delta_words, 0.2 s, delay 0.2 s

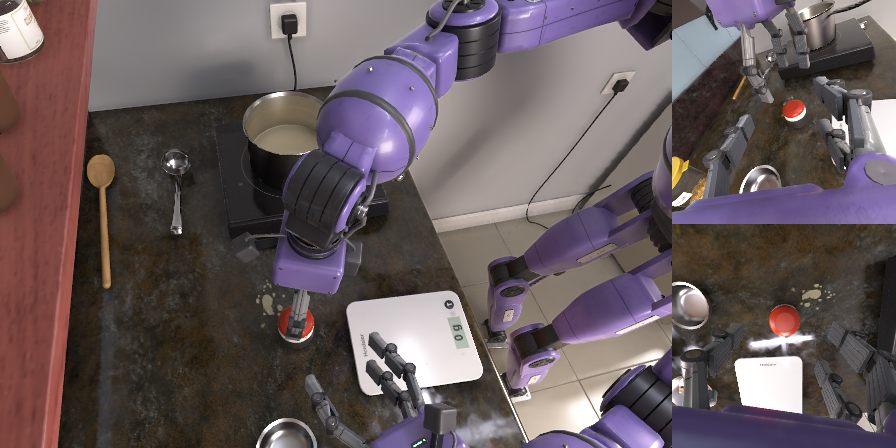R -16 603 291, -11 99 0, 10 1 99, 100. L 51 583 174, -49 34 80, 87 16 47, 82. Camera 750, 5 82 57, 100 -6 0

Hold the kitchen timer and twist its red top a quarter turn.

R up 3 L right 0 tipaway 0
